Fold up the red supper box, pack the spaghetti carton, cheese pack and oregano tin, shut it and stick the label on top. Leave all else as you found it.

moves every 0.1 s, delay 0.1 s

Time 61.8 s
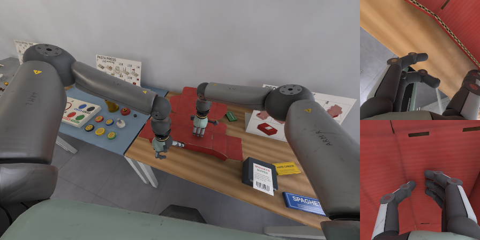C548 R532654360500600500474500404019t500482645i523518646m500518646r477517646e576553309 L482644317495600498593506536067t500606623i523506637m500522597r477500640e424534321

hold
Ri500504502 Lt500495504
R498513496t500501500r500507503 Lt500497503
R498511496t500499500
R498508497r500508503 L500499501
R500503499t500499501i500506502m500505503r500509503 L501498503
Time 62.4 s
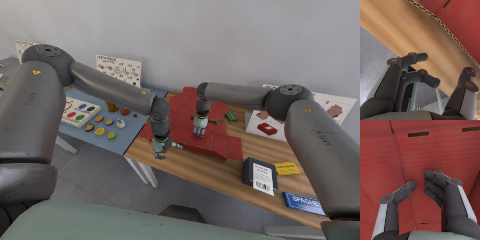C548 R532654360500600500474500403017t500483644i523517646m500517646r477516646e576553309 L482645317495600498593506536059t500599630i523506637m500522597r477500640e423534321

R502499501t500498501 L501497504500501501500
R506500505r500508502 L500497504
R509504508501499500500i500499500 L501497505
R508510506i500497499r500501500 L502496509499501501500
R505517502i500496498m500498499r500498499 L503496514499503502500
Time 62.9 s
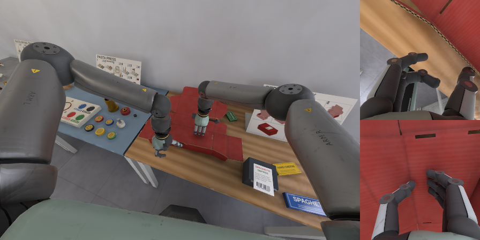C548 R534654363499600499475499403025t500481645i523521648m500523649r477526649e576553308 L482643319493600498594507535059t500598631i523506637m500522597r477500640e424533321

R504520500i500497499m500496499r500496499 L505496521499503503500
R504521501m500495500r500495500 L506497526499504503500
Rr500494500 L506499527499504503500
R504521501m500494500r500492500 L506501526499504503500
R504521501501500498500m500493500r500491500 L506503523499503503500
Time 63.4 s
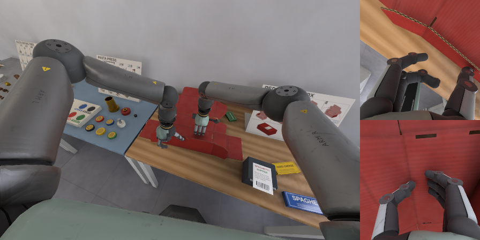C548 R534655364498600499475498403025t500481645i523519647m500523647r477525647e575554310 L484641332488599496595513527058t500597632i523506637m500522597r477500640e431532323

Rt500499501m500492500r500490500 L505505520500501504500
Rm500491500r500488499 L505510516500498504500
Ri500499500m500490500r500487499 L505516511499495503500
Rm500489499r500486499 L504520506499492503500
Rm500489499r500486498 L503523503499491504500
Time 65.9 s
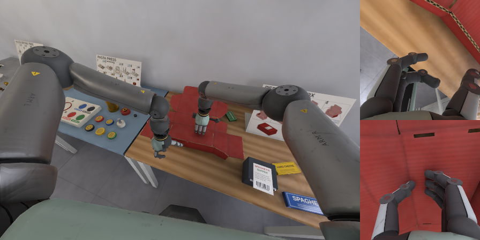C548 R535654365501600501474501403020t500481645i523518647m500518646r477517646e575554310 L481644318495600499593505536064t500603626i523506637m500522597r477500640e423535321

Ri500501502r500509503 Lt500496504
hold
Rr500510503 Lt500498502
Rm500505502 L501501500 B501501499
R499521493 L501501498 B501503497
R499521493499498501500 L501501497500499500500 B502505496
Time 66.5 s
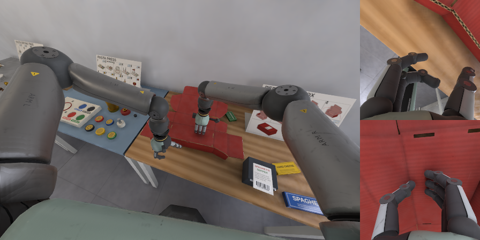C548 R535654365501600501474501403021t500481645i523518647m500519646r477517646e574554310 L481644318495600498593506536059t500598631i523506637m500522597r477500640e422536322

R499521492 L501501496 B503506494
R499521491498497501500r500511503 L502500495499498500500t500501499 B504508492
R499521490m500504502 L504500493 B505510491
R499521489499497500500t500499500i500502502 L504501492500498500500 B506511490
R499521489499496500500t500499500 L503501492500498500500 B506512488
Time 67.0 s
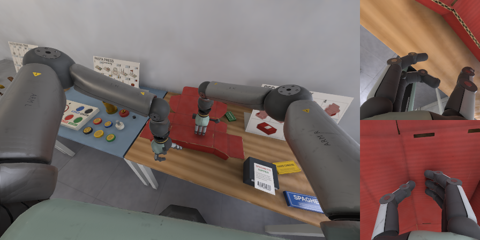C548 R535654364500600501476501403021t500481645i523518647m500519646r477518646e576553310 L482644315495600498592506539059t500598631i523506637m500522597r477500640e423536322

R499521489 L504500491500498500500 B506513488
R500521489498497501500t500501500 L505500490500497500500e506498502 B506514487
R500521489499496501500t500501500r500511504 L504501490500497500500 B507514487
R500521489499496500500i500503502 L504501491500497500500 B507514487
R500521489499496500500 L505500491500497500500 B507514487
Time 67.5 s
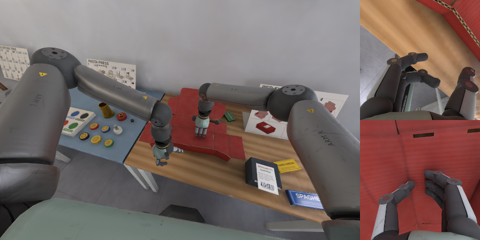C548 R535655361500600501481501402021t500480645i523517646m500518646r477517646e579553309 L484645309495600498590506543059t500598631i523506637m500522597r477500640e426537323

R500521489i500504502 L505500491500498500500 B506513487
R500521489499497500500r500512503 L505500491500498500500 B506512488
R500521490499497500500m500505503r500512504 L505500492500498500500 B506512490
R501520490499497500500 L504500494500498500500 B505510491
R500520491t500502501 L503501495 B504509492
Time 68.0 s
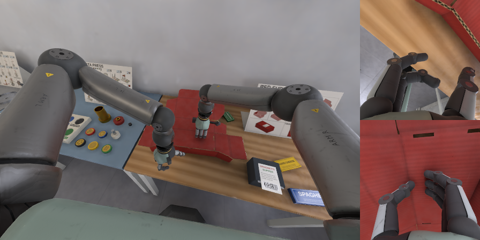C548 R534655358500600501486500401021t500480645i523517646m500518646r477518646e580553309 L486645304495600498588505547059t500598631i523506637m500522597r477500640e429537323

R500521491499498500500 L503501495499499500500 B503507493
Ri500505503 L502500496 B502505495
R500521492 L502500498500499500500 B502503497
Ri500504502
Rt500501500i500505502
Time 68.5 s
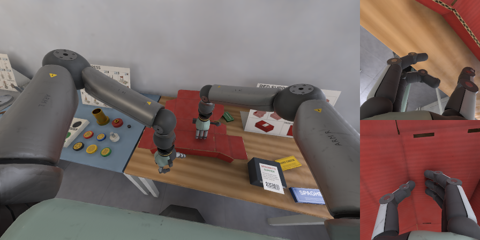C548 R534655357500600501488501401020t500480645i523518647m500518647r477518647e582552308 L487645302495600497587505549059t500598631i523506637m500522597r477500640e431538324

hold
hold
R501497501500500500500t500499500i500508502m500507502r500514503 L498493500
R501492502t500494500i500512502m500511502r500519503 L495483499
R501486503t500490500i500510500m500511500r500515500 L490470496
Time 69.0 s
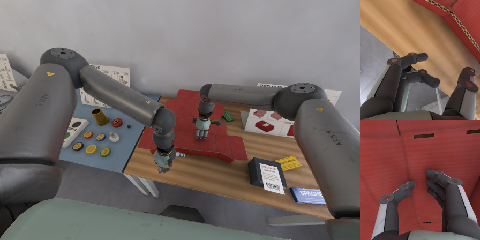C548 R534653356499600500488500401025t500480645i523523648m500523648r477527649e581551307 L486643301495600497587506549059t500598631i523506637m500522597r477500640e430537322

R504478500t500488499i500508498m500508498r500504497 L486459495501499500500
R510475498t500488500i500507498m500507498r500501497 L483460502502496499500
R517478496t500488500i500508499m500508499r500503498 L481467513504493497500
R524480496t500488500i500510500m500510500r500507500 L480476526506490496500e459489480
R529482494t500487500i500511500m500511500r500509500 L480484534507487495500e462494479
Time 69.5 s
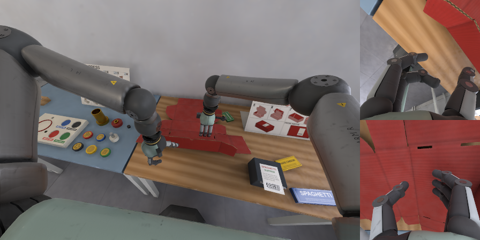C548 R540643356499600501488501401054t500464645i523535647m500536647r477537647e587545306 L478624305499600502583500556059t500598630i523506637m500522597r477500640e415525315

R535484493t500487500i500512500m500511500r500511500 L480488538508486495500
R540485493t500487500i500512500m500511500r500511500 L480489539509486494500
R546486494499500500500t500488500i500511500m500511500r500512500e528489485 L480491541509489495500
R551488495t500489500i500510500m500511500r500510500e524482484 L480496542508493497500
R552489496499500500500e523484483 L482502543507500499500
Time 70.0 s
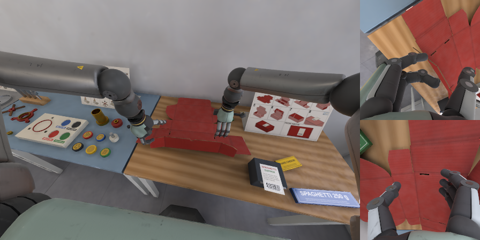C548 R562634353499600500488500401088t500447645i523553647m500553647r477553647e603539298 L467618327507598517567483572059t500598630i523506637m500522597r477500640e395525303

R552489495m500504499e523490483 L482507545506506500500
R545493491499500500500 L484511545506511502500
R538496486 L484514546506515503500
R524503479499500500500 L484516547505517503500
R510509474 L485516547505517504500
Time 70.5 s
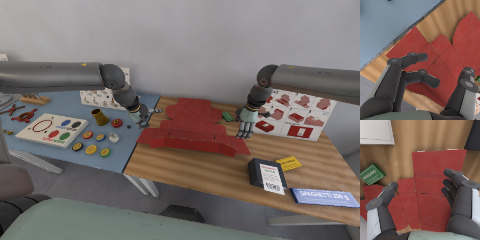C548 R586631348499600499488499401099t500441645i523557647m500558646r477557647e617533287 L457624353509596526579477557059t500598630i523506637m500522597r477500640e389531301

R502515476 L485516547506517504500e510506510
R498519481 L487517548505516504500
R497521487 L489518548505514505500
R498521491 L492521548505512507500
R499519493 L495522547504509508500
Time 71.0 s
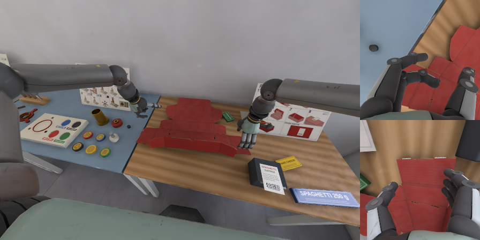C548 R587640339499600498488498401100t500441645i523557647m500558646r477557647e624537282 L449633380508595531593482530059t500598630i523506637m500522597r477500640e395536306

R500517494 L498522546504506509500e537520525
R500516495 L500524546504505509500
R500515496 L500525545504504509500
R500514497 L501524545504504509500
R500513498 L502522542504504509500
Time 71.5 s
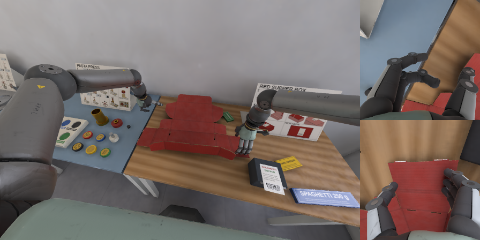C548 R587650336499600498488498401100t500441645i523557647m500558646r477557647e624542283 L446647406496593536598496520059t500598630i523506637m500522597r477500640e415545319

R500511499 L502516532504503507500
R499509499 L502510520503502504500
R499505498 L502505508502501502500
L501501501
hold
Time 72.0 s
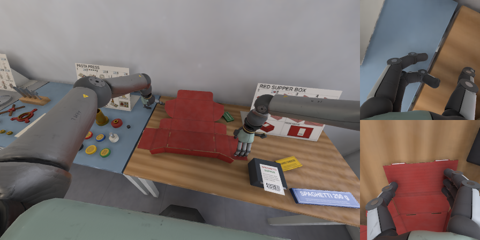C548 R587655336499600498488498401100t500441645i523557647m500558646r477557647e624546283 L446654419489591540599505516059t500598630i523506637m500522597r477500640e434556324

hold
hold
hold
L500498497
Rt500499499 L499498496
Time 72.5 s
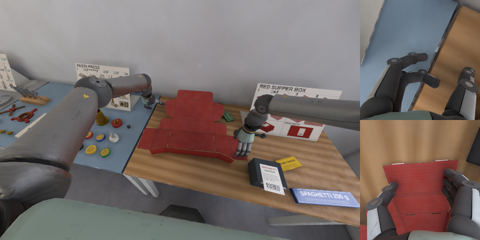C548 R587655336499600498488498401100t500441645i523557647m500558646r477557647e624546283 L446654419489591540599505516059t500598630i523506637m500522597r477500640e435557324

hold
hold
hold
R499502499e498506501 Le503508501
R499505498 L500499499
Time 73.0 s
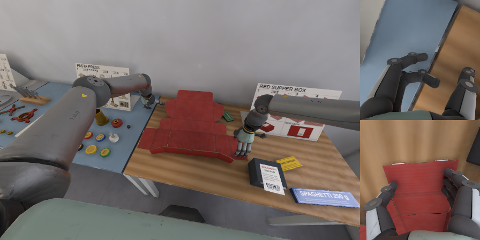C548 R587655336499600498488498401101t500440644i523557647m500558646r477557647e624545283 L446653419489591540599505516059t500598630i523506637m500522597r477500640e434556324

R499510497 L503499499
R498516496t500501501r500501500 L508498500
R498520495r500501500 L516500498
R498524495499500500500 L522501497
L522501497500501497500
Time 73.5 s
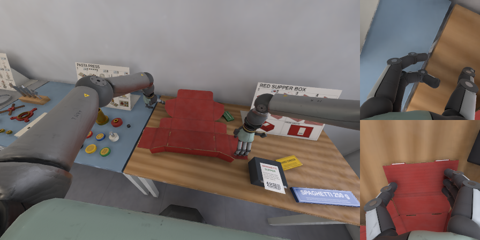C548 R587654338500600499488499401101t500440644i523558646m500558646r477558646e624546285 L451652420490591540599504516059t500598630i523506637m500522597r477500640e437556326

L519500498500503493500e488502499
Re497513504 L513499498501506488500e472500497
R500501501500500500500t500501502m500498501r500500501 L500501501500500500500e502501501
R500501501i500498501r500499501e499502500 Lt500499501e516502502
Ri500499500 Lt500500501
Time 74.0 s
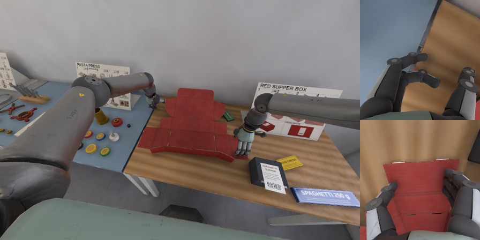C548 R587653338500600499488499401100t500440645i523558647m500558646r477558647e624545284 L458652419496591541599499513059t500598631i523506637m500522597r477500640e434556325

Rt500501500
Rr500498500
Ri500499500
R501501498
R501500498t500502500
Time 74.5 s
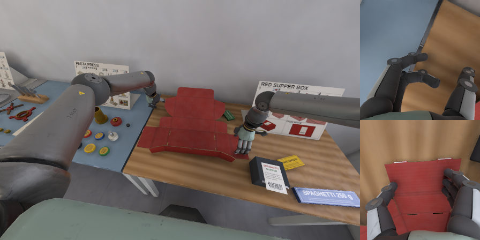C548 R586651337500600499488499401099t500440645i523557647m500557647r477557647e624544283 L457650418495591541599499514059t500598631i523506637m500522597r477500640e434554324

R501499498
R501499497t500502500
R500500495499500500500 L500499499
R500502494 L501499499500500501500
R500505494499499500500t500502500 L502499499500500500500
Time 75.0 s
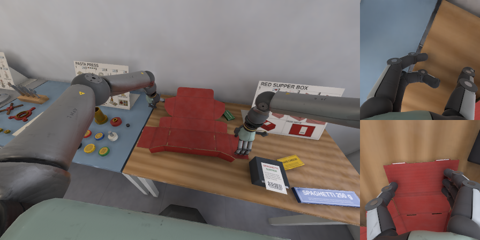C548 R586651336500600499488499401099t500440645i523557647m500557647r477557647e624544283 L457650418495591541599500514059t500598631i523506637m500522597r477500640e434554324

R500510495 L503499498501502495500
R500514495t500504500m500501500 L504499497501505490500
R500516495 L506499497502507486500
R501517496m500502500 L509500498502508484500
Rt500505501 L511501499502508483500t500501499
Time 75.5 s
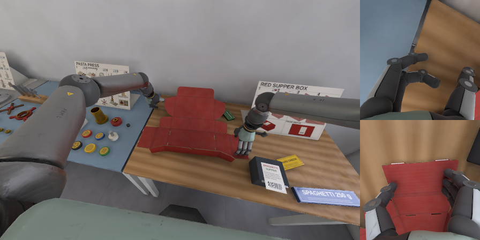C548 R587652337500600499488499401099t500439644i523557646m500556646r477557646e625545284 L460650418512590543598484506059t500598631i523506637m500522597r477500640e427554324

Rr500500501 L512501500502508483500
Rt500505502r500499501 L512500500502508483500
Rm500501501 L512498500503508483500
Rt500505502i500498501 L512497497502508483500t500499501
Rt500505502 L511495493501508485500t500498502
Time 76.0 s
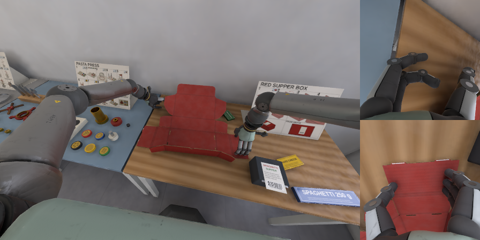C548 R587652337500600499488499401099t500440644i523559646m500557646r477558646e625545284 L467649418546579542588454491059t500599630i523506637m500522597r477500640e416561320

R500517494t500505502r500498501 L507488484500509489500t500496503
Ri500497501 L505481473498511494500t500496503
R500517494498500500500t500505502r500497501 L503477464495512498500
Ri500497501m500501501 L503477459492513501500t500501500
Ri500497501 L503478456491514504500t500502499
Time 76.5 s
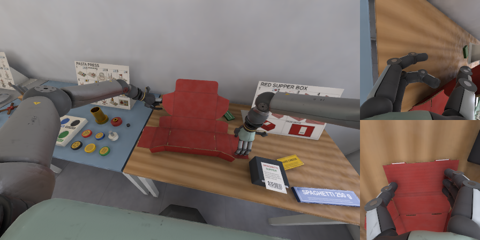C548 R587651337500600499488499401099t500440645i523558646m500557646r477558646e625545284 L470640404563573527578441477055t500594634i523506637m500522597r477500640e406559316

Rt500506502i500496501m500501501r500497501 L504480454491514507500t500503497
L507484455492512511500t500505495
L510488457494510514500t500509492
Rm500501501 L510492462496508514500t500509492
L509495469498506513500t500504496
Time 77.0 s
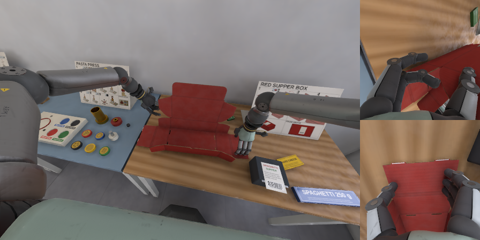C548 R587651337500600499489499401099t500440645i523558647m500557647r477558646e625545284 L473632380553585504581451468061t500600629i523506637m500522597r477500640e401544313

L507497480499504509500t500497502
Rt500507501r500496501 L505499490499502505500t500492507
Lt500488510
Ri500495500 Lt500488509
Rm500501501 Lt500486510
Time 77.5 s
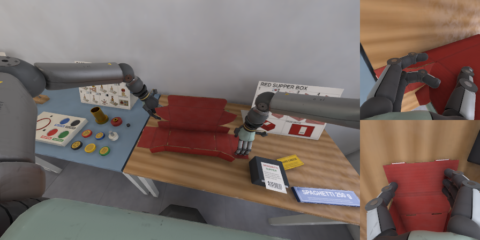C548 R587651337500600499489499401099t500441645i523558647m500557647r477558647e624545284 L475631372543590501585460465055t500595634i523506637m500522597r477500640e403538313

Lt500492506
Ri500497501 Lt500501500
L503501499500501502500t500510492
R500518494i500498501r500495502 L506502497501503505500t500513490
L512504495501506510500t500514488
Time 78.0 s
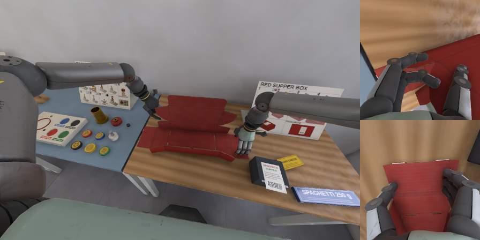C548 R587651337500600499489499401099t500441645i523556647m500557647r477558647e625545284 L475631372541591500585461464052t500591636i523506637m500522597r477500640e404538314

R500519493i500499500r500494501 L516506493501508514500t500515486
Rt500507501i500499500 L519507493502509516500
R499520493 L520508493503509516500t500507492
Ri500500501 L523509495503510516500t500504496
Rr500494501 L525509498504511516500t500498502
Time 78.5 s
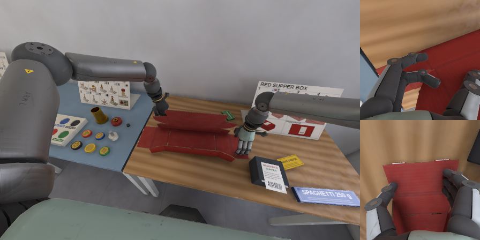C548 R587651337500600499489499401099t500441645i523555647m500557647r477558647e624545285 L483635368517599498586485451068t500607622i523506637m500522597r477500640e421533320

Rt500508502i500501500m500501500 L526508501505511515500t500488511
L527508503506511514500t500485514
Ri500502500 L526506503508510513500t500486512
L524504501508509511500t500486511
Rr500493501 L519506499507507509500t500485510
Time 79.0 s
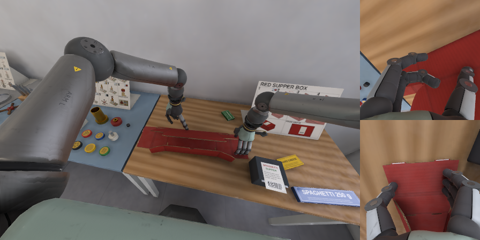C548 R587651337500600499489499401099t500441645i523555647m500557647r477558647e624545285 L496639369492599507575511435056t500596633i523506637m500522597r477500640e448531324

Ri500503501 L514511497506505507500t500489507
L507519494t500497502
Rt500509502 L501527491t500505497
Ri500504500 L499532488t500511492
L501535486t500514488e514515501
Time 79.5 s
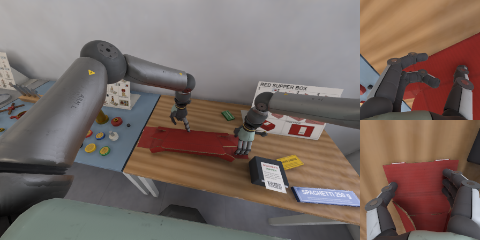C548 R587652337501600499489499401099t500441645i523557647m500558647r477557646e624545285 L500643369490599511572515432053t500592636i523506637m500522597r477500640e456533324

Ri500502500r500493501 L503526490t500512488
L504518491505503507500t500508492
L504513493t500501500
Ri500498501m500497501 Lt500489511
Rt500506502 L504509494t500483516
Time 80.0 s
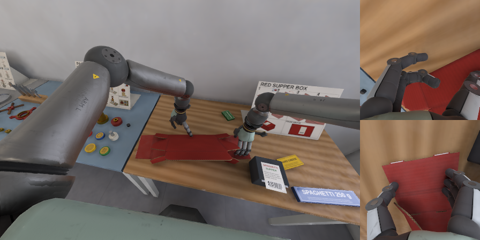C548 R586652337500600500490500400100t500442645i523560646m500560646r477558646e625545284 L500648367490599511572515432070t500609620i523506637m500522597r477500640e456536324

Ri500497501m500496501 L503507495504501506500t500482517
Rr500493502 L501501499503500505500t500481516
Rt500506501i500497501m500496501 L499494505503500504500t500481516
Ri500496501m500495501 L496489509502499503500t500482514
L493485510500497501500t500490507
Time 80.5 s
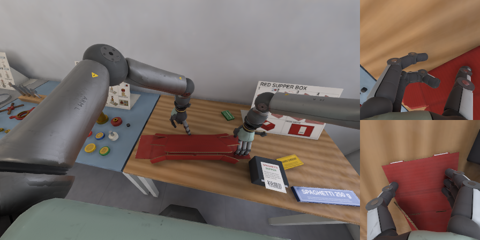C548 R586651337500600500490500400100t500442645i523560647m500560646r477557646e624545285 L500645368490599510572514432052t500592636i523506637m500522597r477500640e456535324

Ri500495501m500494501 L482489512498495497500t500502498
Rt500505501 L470494514496493494500t500515488
Ri500494501m500494501 L461499515494493493500t500517487
Rm500493501 L459502516495494493500t500519483
L460503520496495495500t500511490
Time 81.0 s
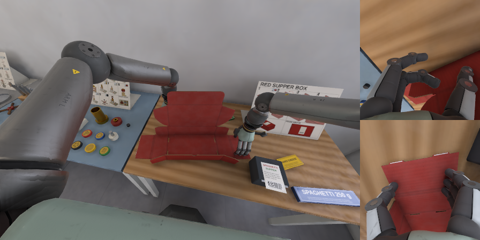C548 R586652337500600499490499400100t500441645i523559647m500559647r477557646e625545285 L485642374498600502580503440059t500599630i523506637m500522597r477500640e445533324

Ri500493501 L461504525497495497500t500499500
L466506530500495500500t500494506
Rm500493501 L468508531501494502500t500493506
Rr500495502 L471507524502491503500
Ri500492501m500492501 L472507513502489503500
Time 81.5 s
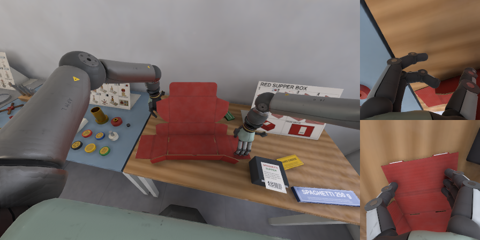C548 R586652337499600499490499400099t500441645i523559646m500558646r477556646e625545284 L465645389500600500586500450060t500600629i523506637m500522597r477500640e439539325

Rt500506502 L476506503502489504500t500500501
L480505498502489504500e486507499
L490503497501493502500e488506499
Lt500499501
Rr500496502 L502500501
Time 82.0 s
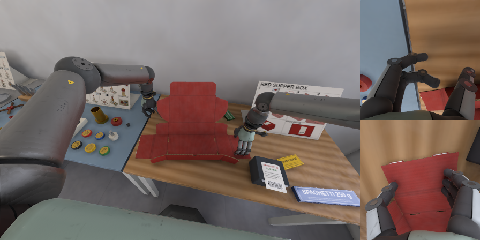C548 R586651337500600499490499400098t500441645i523557647m500556647r477556647e625545284 L454647389495600502594505465060t500599630i523506637m500522597r477500640e433542325

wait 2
Ri500494500m500495500
Rr500496501 Lt500501499
Rt500505501m500496500 L502501501
Ri500497501m500498501 L503501502
Ri500498501r500497501
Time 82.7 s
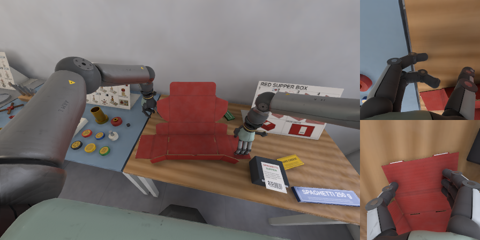C548 R586651337499600499490499400095t500442645i523554646m500554646r477557647e625545284 L455647390495600502594505465059t500598631i523506637m500522597r477500640e434543325

Rm500499501
Rt500504501i500499501m500499501
Rm500499501
R502519495t500503501i500499501m500500501
R502516495i500500501 L501499500500499498500
R502512495t500502501 L501497500501498495500
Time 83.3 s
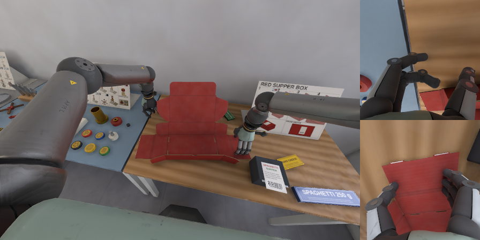C548 R586651337500600499490499400095t500443645i523555647m500555647r477557647e625545284 L455647390495600502594505465059t500599630i523506637m500522597r477500640e434543325

R503506495498500500500i500501501m500501501 L501493498502497491500
R503500495499498500500r500496501 L501489497503496486500
R504499494499495500500t500502501i500502500m500502500 L502488496503495483500
R504500494499493500500r500499500 L504490495503495482500
R503506496499494500500i500501499m500501499r500502499 L507493495503494482500
